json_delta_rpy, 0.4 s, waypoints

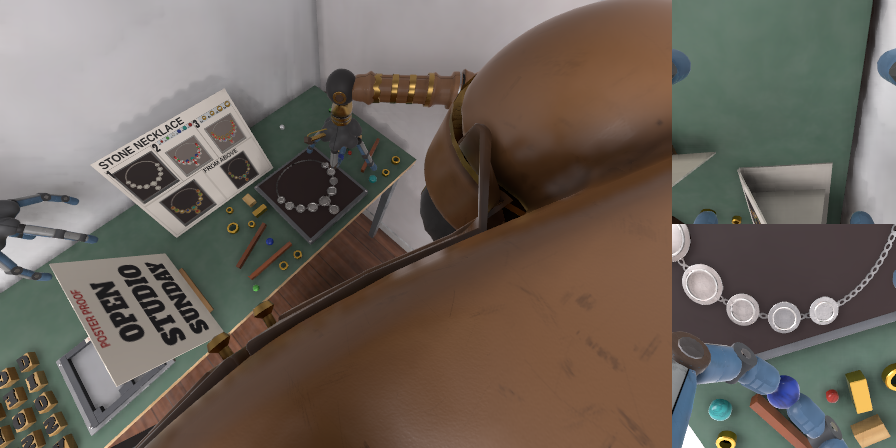R 524 -400 85, 0 -1 -100, 55 -84 1, 16, tips 0 -18 162, 117 0 177, 0 18 161, -124 0 174. L 737 417 168, 2 -20 -98, 68 72 -13, 190, tips 0 105 179, 105 0 179, 0 -105 179, -105 0 179. Base. Camera 83 -36 811, 31 -25 -92, -61 -79 0

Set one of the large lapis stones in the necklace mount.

{"right": {"position": {"x": -49.5, "y": 70.6, "z": -23.8}, "rotation": {"roll": 0.4, "pitch": 0.3, "yaw": 0.1}, "grip": 0.01, "thumb": {"thumb_x": 0.0, "thumb_y": 6.8, "thumb_z": -4.9}, "index": {"index_x": -0.4, "index_y": 0.0, "index_z": 0.2}, "middle": {"middle_x": 0.2, "middle_y": -11.1, "middle_z": -7.4}, "ring": {"ring_x": -5.2, "ring_y": 0.0, "ring_z": -3.6}}, "left": {"position": {"x": 0.2, "y": -0.1, "z": 0.1}, "thumb": {"thumb_x": 0.0, "thumb_y": 0.1, "thumb_z": 0.0}, "index": {"index_x": -0.1, "index_y": 0.0, "index_z": 0.5}, "middle": {"middle_x": 0.0, "middle_y": 0.1, "middle_z": 0.5}, "ring": {"ring_x": 0.1, "ring_y": 0.0, "ring_z": 0.5}}, "base": {"forward": 0.0, "left": 0.1, "turn_left": 0.0}}
